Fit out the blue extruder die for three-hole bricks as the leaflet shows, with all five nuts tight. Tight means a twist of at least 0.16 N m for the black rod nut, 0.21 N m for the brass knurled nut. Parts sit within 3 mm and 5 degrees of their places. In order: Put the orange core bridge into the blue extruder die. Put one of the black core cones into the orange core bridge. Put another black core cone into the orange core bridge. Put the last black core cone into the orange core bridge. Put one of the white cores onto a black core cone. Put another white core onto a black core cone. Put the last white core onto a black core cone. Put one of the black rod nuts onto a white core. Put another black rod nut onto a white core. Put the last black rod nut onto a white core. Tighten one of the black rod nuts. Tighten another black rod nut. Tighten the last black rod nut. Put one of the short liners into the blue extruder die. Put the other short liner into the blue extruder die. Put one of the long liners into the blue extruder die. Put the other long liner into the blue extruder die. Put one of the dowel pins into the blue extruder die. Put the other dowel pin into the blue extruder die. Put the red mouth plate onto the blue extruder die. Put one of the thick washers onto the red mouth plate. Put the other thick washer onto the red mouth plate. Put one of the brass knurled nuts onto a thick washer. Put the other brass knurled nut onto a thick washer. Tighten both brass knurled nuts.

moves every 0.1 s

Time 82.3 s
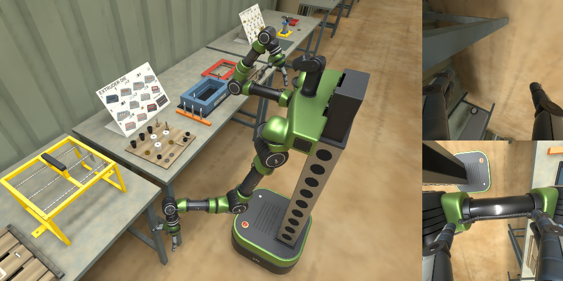C543 R585670558500600500415500552126t500425646i512574647m488574647e543693584 L438822407454588488577533446126t500575645i512426647m488426647e536776435

R501500500 L501499500
L506500496501498501500
L515502490502494503500
L527502482504488506500
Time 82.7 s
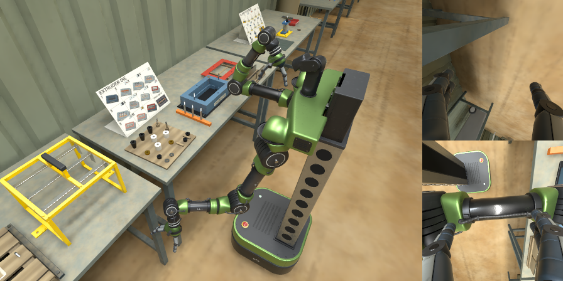C543 R585670558500600500415500552126t500425646i512574647m488574647e543693584 L441823405453587487579536449126t500575645i512426647m488426647e537776435

L537500474506482510500
L540493468507478514500
L536482466506475517500
L529470465506475520500
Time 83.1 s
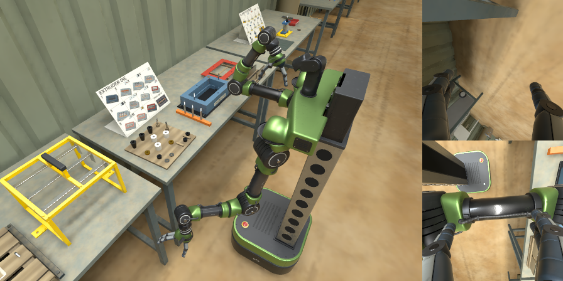C543 R585670557500600500415500552126t500425646i512574647m488574647e543693584 L452819394443580481581552473126t500575645i512426647m488426647e550779435

L524460466505475521500
L521454467504476522500
L519449468504477523500
L519447470503479523500
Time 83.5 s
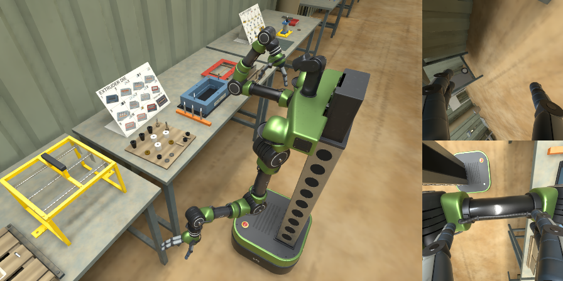C543 R585670558500600500415500552126t500425646i512574647m488574647e543693584 L459804382431565467569572498126t500575645i512426647m488426647e558780437

L519445472503480522500
L519444475502481522500
L518443477502482521500
L517446480502484520500
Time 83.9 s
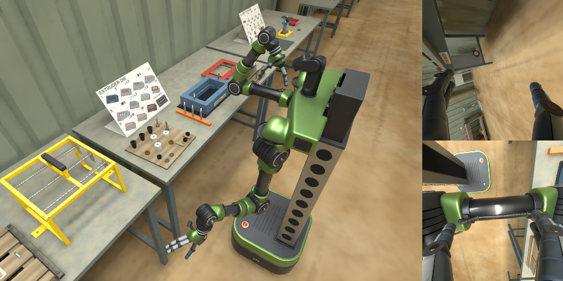C543 R585670558500600500415500552126t500425646i512574647m488574647e543693584 L465785373426548453548587514126t500575645i512426647m488426647e563780438

L515450483501487518500
L513458487501490515500
L510466490500492512500
L507477493500495509500
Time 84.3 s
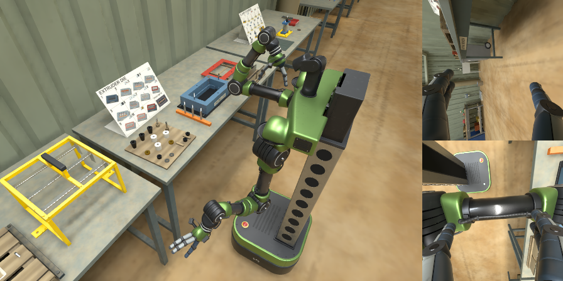C543 R585670558500600500415500552126t500425646i512574647m488574647e543693584 L468771369425536445530593520126t500575645i512426647m488426647e564780439

hold
L502495499
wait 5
L502499500
hold
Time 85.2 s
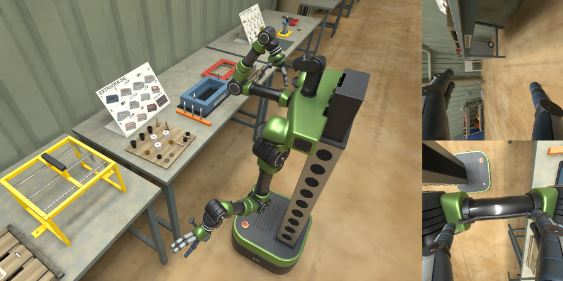C543 R585670558500600500415500552126t500425646i512574647m488574647e543693584 L469769368424534444527594520126t500575645i512426647m488426647e564781439

hold
hold
R502499500
R502498500 L501497499
R502495500e500495500 L501494499e499495499
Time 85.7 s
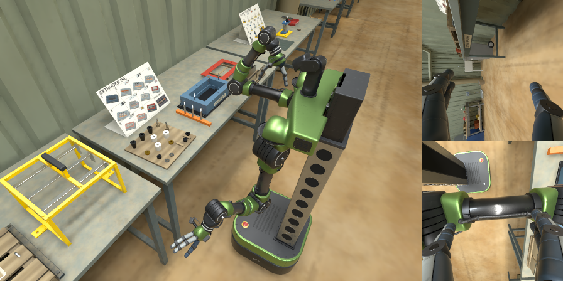C543 R586669558500600500415500552126t500425646i512574647m488574647e543693584 L469768368424534444527594520126t500575645i512426647m488426647e564781439

R501491500e500492500 L501490500e499490500
R501486500e500487500 L501486500e500485500
R501483500e500484500 L501482500e500482500
R501478500e500479500 L501478500e500478500
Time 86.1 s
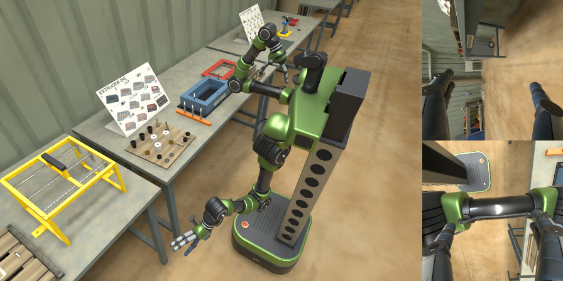C543 R585665558500600500415500552126t500425646i512574647m488574647e543689584 L469764368424534444527594520126t500575645i512426647m488426647e564777439

R501475500e500476500 L500474500e499475500
R502471500e500472500 L500471500e499473499
R502468500e500468500 L501467500e497473498
R502468500e500469500 L501468500e497473498
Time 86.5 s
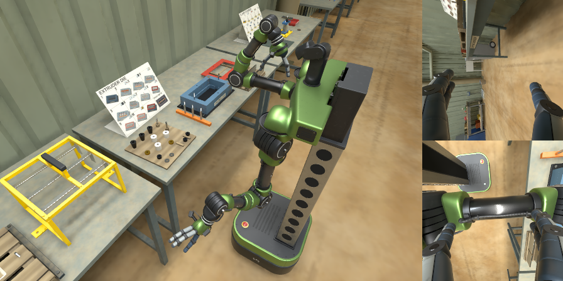C543 R585656558500600500415500552126t500425646i512574647m488574647e543679584 L469755368424534444527594520126t500575645i512426647m488426647e564768439

R501470499e500471500 L501469500e498473498
R501472499e500473500 L501472500e499473499
R501473500e500474500 L501473500e500473500
R502474500e500475500 L501473500e500473500
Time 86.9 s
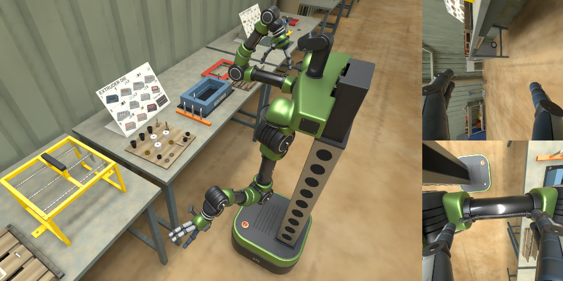C543 R585646558500600500415500552126t500425646i512574647m488574647e543670584 L469745368424534444527594520126t500575645i512426647m488426647e563759438

R502473500e500474500 L501472500e500473500
R502473500e500473500 L501472500e499473499
R501473500e500474500 L501473499e499474500
R501474500e500475500 L501474499e500474500
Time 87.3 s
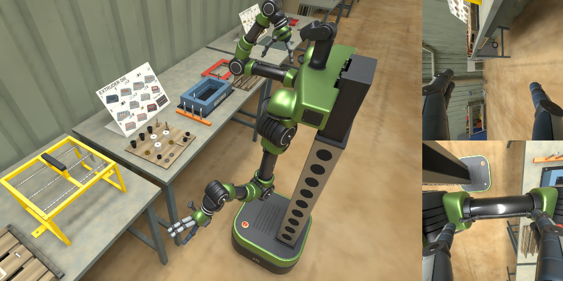C543 R586636558500600500415500552126t500425646i512574647m488574647e543661584 L469735368424534444527594520126t500575645i512426647m488426647e563750438

R501475500e500476500 L501475500e500474500
R501475500e500476500 L501474500e500474500
R502473500e500474500 L501473500e499474500
R502473500e500474500 L501472500e499474500
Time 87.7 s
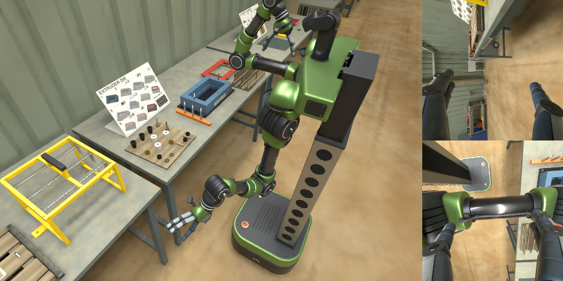C543 R585627558500600500415500552126t500425646i512574647m488574647e543652584 L469726368424534444527594520126t500575645i512426647m488426647e563741438

R502473500e500474500 L501473500e499474500
R501474500e500475500 L501473500e500474500
R501474500e500475500 L501474500e500474500
R501474500e500475500 L501474500e500474500
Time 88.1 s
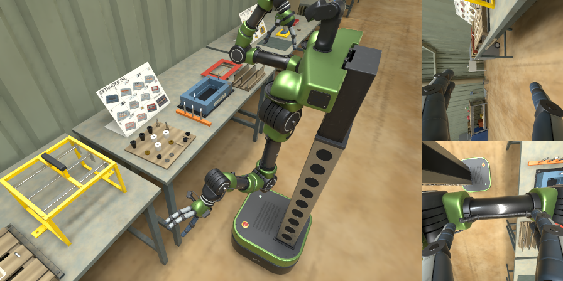C543 R585619558500600500415500552126t500425646i512574647m488574647e543643584 L469718368424534444527594520126t500575645i512426647m488426647e563732438

R502475499e500476500 L501474500e500474500
R502475499e500476500 L501474500e500474500
R502475500e500476500 L501474500e500474500
R501474500e500476500 L501474500e500474500
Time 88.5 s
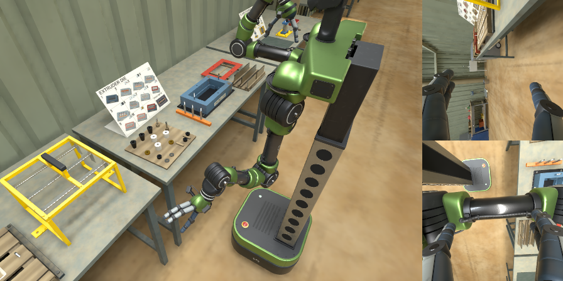C543 R585610558500600500415500552126t500425646i512574647m488574647e543634584 L469709368424534444527594520126t500575645i512426647m488426647e563724438

R501473500e500474500 L501473500e499474500
R502473500e500474500 L501473500e500474500
R502474500e500475500 L501474500e500474500
R502474500e500475500 L501473500e500474500
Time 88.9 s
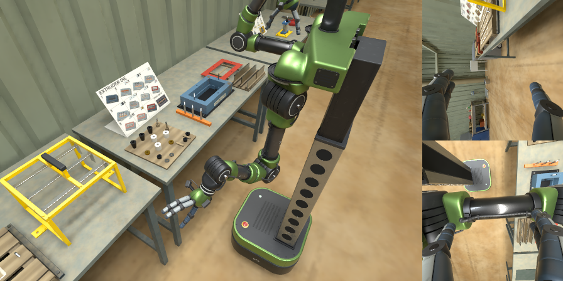C543 R585601558500600500415500552126t500425646i512574647m488574647e543626584 L469700368424534444527594520126t500575645i512426647m488426647e563715438

R502474500e500475500 L502473500e500474500
R501475500e500476500 L502474500e500474500
R501475500e500476500 L501474499e500474500
R501473500e500474500 L501473499e499473500
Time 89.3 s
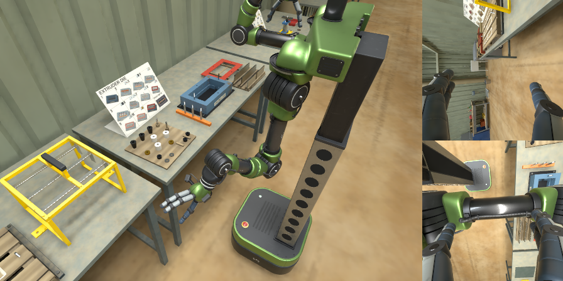C543 R585594558500600500415500552126t500425646i512574647m488574647e543617584 L469693368424534444527594520126t500575645i512426647m488426647e563706438

R502472499e500473500 L501472500e499473499
R502473499e500474500 L501473500e500474500
R502475500e500476500 L501474500e500474500
R502475500e500476500 L501474500e500474500
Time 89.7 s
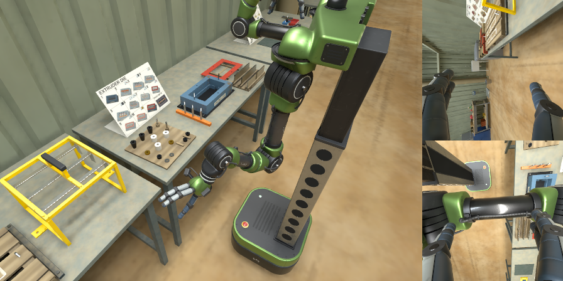C543 R585584558500600500415500552126t500425646i512574647m488574647e543608584 L469683368424534444527594520126t500575645i512426647m488426647e563697438

R502474500e500475500 L502473500e500474500
R502474500e500475500 L502473500e500474500
R502474500e500475500 L502474500e500474500
R502477500e500478500 L501477500e501474501
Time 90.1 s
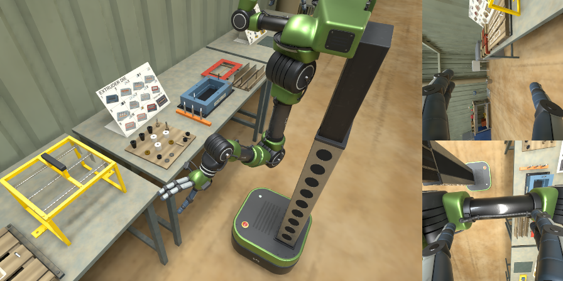C543 R585576558500600500415500552126t500425646i512574647m488574647e543599584 L469675368424534444527594520126t500575645i512426647m488426647e563689438

R501480500e500482500 L501480500e503474502
R501484500e500486500 L501484500e502479502
R501488500 L501488500e501485501
R502493500 L501493500e500492500
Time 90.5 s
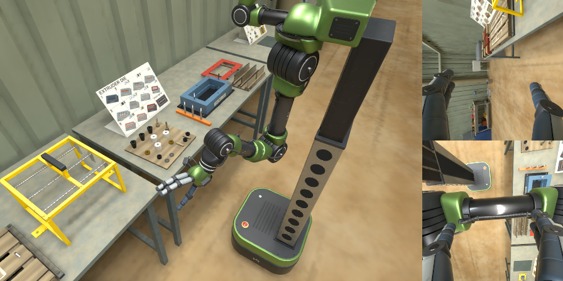C543 R585571558500600500415500552126t500425646i512574647m488574647e543594584 L469669368424534444527594520126t500575645i512426647m488426647e564681439

hold
hold
hold
R502498500 L502498500
R502494500e500495500 L502494500e499495500
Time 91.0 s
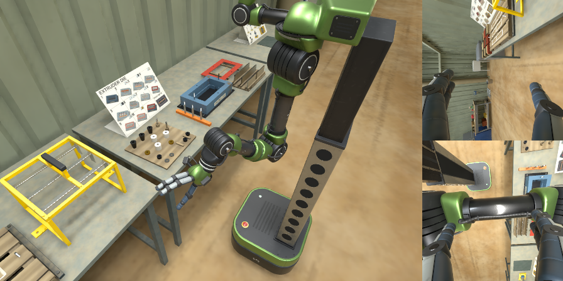C543 R585570558500600500415500552126t500425646i512574647m488574647e543593584 L469669368424534444527594520126t500575645i512426647m488426647e564681439

R502487499e500488500 L502486500e499487500
R502477499e500479500 L501477500e498479499
R502470499e500471500 L501469499e497475498
R502467500e500469500 L501467499e496473497
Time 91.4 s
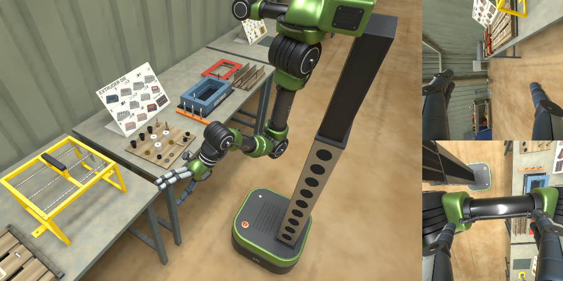C543 R585562558500600500415500552126t500425646i512574647m488574647e543587584 L469661368424534444527594520126t500575645i512426647m488426647e564675439

R502469500e500471500 L502468500e497473498
R501472500e500473500 L502471500e499474499
R501475500e500476500 L501474500e500474500
R502477500e500478500 L501477500e501474501
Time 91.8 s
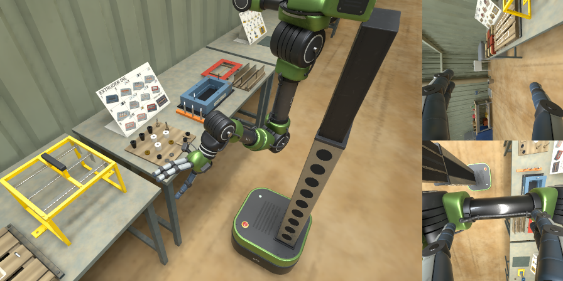C543 R585553558500600500415500552126t500425646i512574647m488574647e543577584 L469652368424534444527594520126t500575645i512426647m488426647e563666438

R502483500e501484500 L501483500e503476503
hold
hold
hold
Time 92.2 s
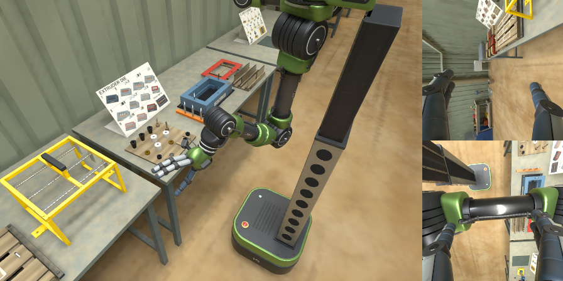C543 R585550558500600500415500552126t500425646i512574647m488574647e543573584 L469649368424534444527594520126t500575645i512426647m488426647e564660439

hold
hold
B502499506
B506498517
B511496530
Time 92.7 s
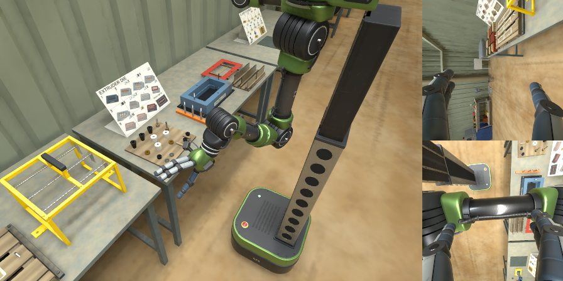C543 R582549558500600500413500549126t500425646i512574647m488574647e540573584 L472648365426534442526594521126t500575645i512426647m488426647e564660439

B516495542
B521494553
B524493562
B526493568
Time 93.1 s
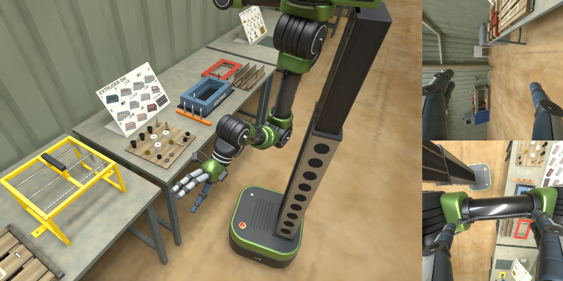C543 R561550559500600500406500534126t500425646i512574647m488574647e518573578 L485648350437534430523594525126t500575645i512426647m488426647e565660439

B528493573
B528492575
B528492575
B527493572
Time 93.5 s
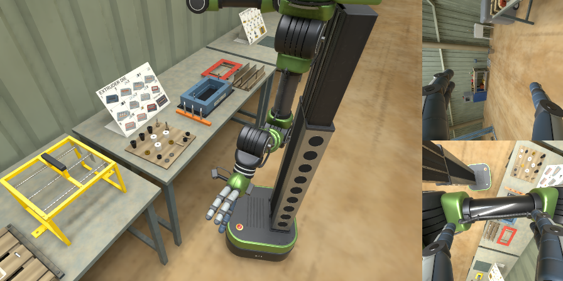C543 R535549555500600500401500512126t500425646i512574647m488574647e489573564 L508648334454534418516594530126t500575645i512426647m488426647e565660438

L502499500 B525493567
B522493559
B519494550
B515496539
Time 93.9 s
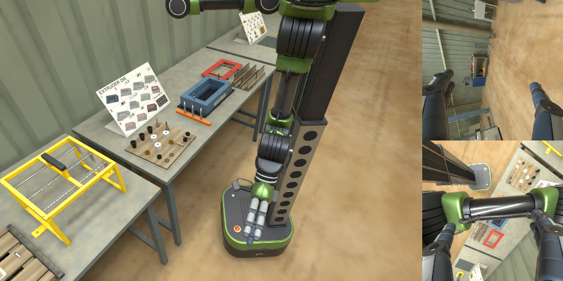C543 R516549548500600500400500495126t500425646i512574647m488574647e468573547 L527648326469534411511594532126t500575645i512426647m488426647e566660438

B510497527
B505498514
hold
hold
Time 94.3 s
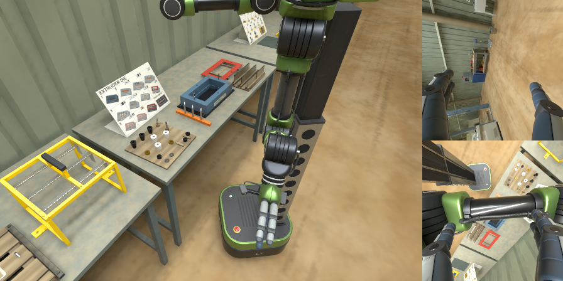C543 R512549545500600500400500491126t500425646i512574647m488574647e462572542 L531648324472534410510594533126t500575645i512426647m488426647e566660438

hold
hold
hold
hold
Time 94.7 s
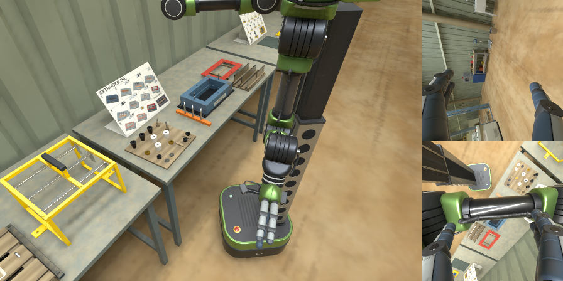C543 R512549546500600500400500491126t500425646i512574647m488574647e462573542 L531648324472534410510594533126t500575645i512426647m488426647e566660438

hold
hold
hold
R497507514507496496500t500505500i500495500m500495500
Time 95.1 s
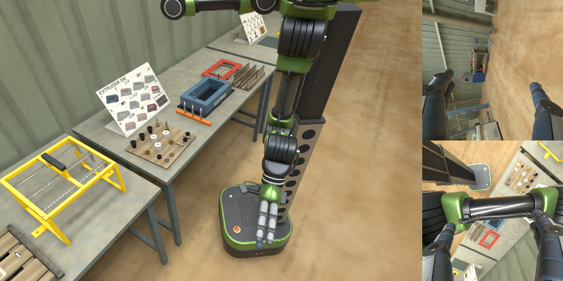C543 R512549546500600500400500491126t500425646i512574647m488574647e462573542 L531648324472534410510594533126t500575645i512426647m488426647e566660438

R490514527515491491500t500512500i500488500m500488500
R482520539522485487500i500489500m500489500
R475522546526482485500t500511499i500490499m500490499
R470522548528479484500t500511499i500490499m500490499
